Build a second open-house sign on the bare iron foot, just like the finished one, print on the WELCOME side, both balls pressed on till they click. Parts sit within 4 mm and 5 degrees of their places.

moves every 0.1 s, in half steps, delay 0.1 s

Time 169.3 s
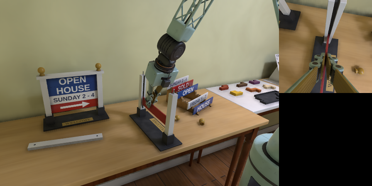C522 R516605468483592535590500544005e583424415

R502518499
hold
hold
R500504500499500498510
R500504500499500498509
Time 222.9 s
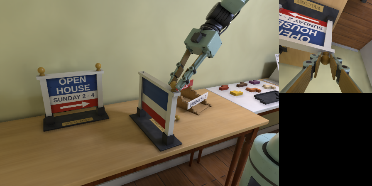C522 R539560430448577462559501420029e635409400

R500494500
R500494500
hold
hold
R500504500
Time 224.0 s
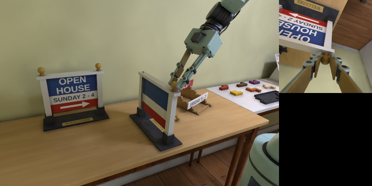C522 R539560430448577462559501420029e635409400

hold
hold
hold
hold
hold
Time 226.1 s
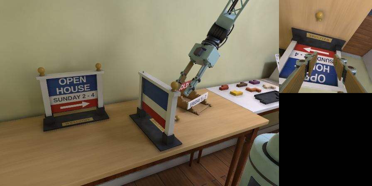C522 R557586471449579465556499417054e623421445

R519600564506504493500
R514596553507504495500
R510582537507504495500
R506564519507504495500
R503546507
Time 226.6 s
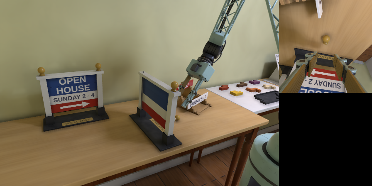C522 R560608484450580467554499416054e619432466

R502524499
hold
hold
hold
R495524498
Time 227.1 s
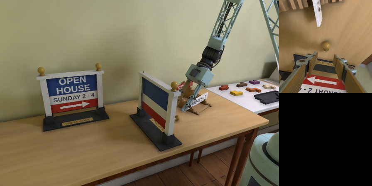C522 R561614485451582469553500415054e617435470

R491546495
R490560498
R497554497502500499500
R500546500
R500536500
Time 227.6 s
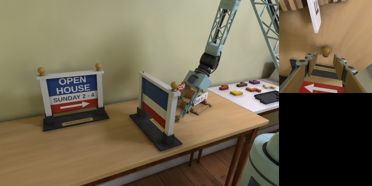C522 R559624484451582469553500415054e612442479

R501520502
hold
hold
hold
R500500500500500500460
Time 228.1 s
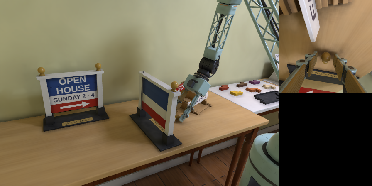C522 R559629484452582470553500415054e610445483

R500500500500500500460
R500500500500500500460
hold
R500500500500500500460
R500500500500500500468
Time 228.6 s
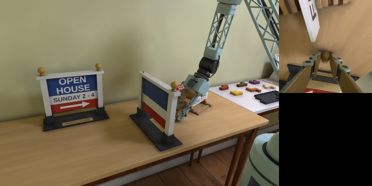C522 R559629484452582470553500415031e610445483

hold
hold
R500496500
R500474500
R497446499502500499500
R488418498507494497500
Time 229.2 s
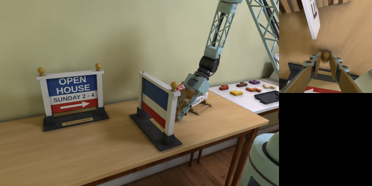C522 R559624484452582470553501415029e612441478

R480402500514488496500
R472396501521482493500
R468400501527476493500
R461404500533472490500
R452400501537470490500
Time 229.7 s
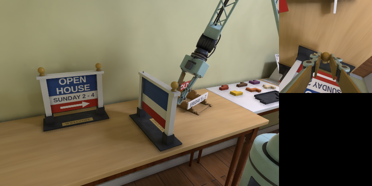C522 R553601484460589479565511425029e614425452

R445392500542468491500
R440394502544466490500
R437400501544464490500
R435412502544464490500
R435416500544464490500
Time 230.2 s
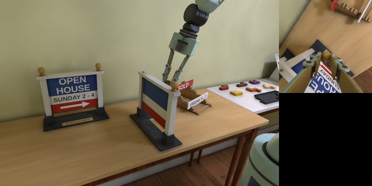C522 R537572484475597507588526459029e620413414

R435426502542466491500
R439434500542466491500
R442446501540468491500
R444454500540468491500
R447462503540468491500
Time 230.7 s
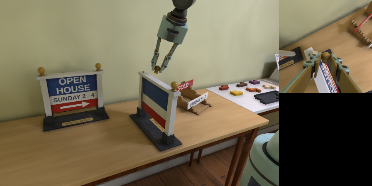C522 R523557485478592532597525493029e622411404

R451470502538470492500
R457480501536472493500
R461490501534472494500
R468494503534472492500
R475500502534474492500
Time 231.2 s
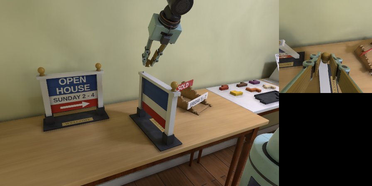C522 R510551485474579556595512528029e618412400

R481506502532476493500
R487510501526480495500
R494512501520484496500
R496520500510490498500
R498526501504496498500
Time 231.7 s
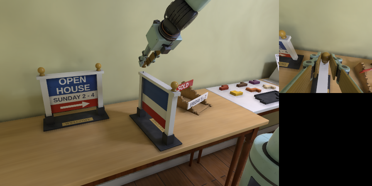C522 R507554485467567566590501544029e613413400

R500522500
hold
hold
hold
R501504502
